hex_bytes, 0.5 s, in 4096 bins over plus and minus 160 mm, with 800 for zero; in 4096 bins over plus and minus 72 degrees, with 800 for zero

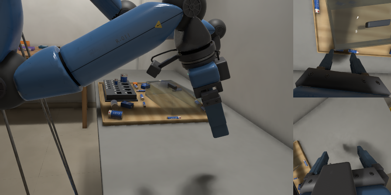R 152 183 446, 41 91 8, -7 12 -99, 94. L 235 248 875, -4 100 3, -13 -4 99, 52. Base. Camera 1121, 2 32 95, 100 -7 0

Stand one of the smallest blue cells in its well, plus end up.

80080080080080080000079B77A93E8337DA7BB728800800800
